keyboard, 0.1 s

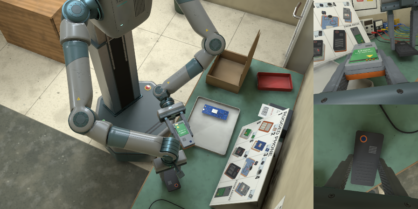R -1 1389 570, -1 100 1, -95 0 -32, 57. L 68 1360 738, 38 6 -92, -92 0 -39, 58. Camera 1428, -3 83 56, 100 4 0

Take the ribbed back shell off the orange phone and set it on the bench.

R> f5 x10 L> x10
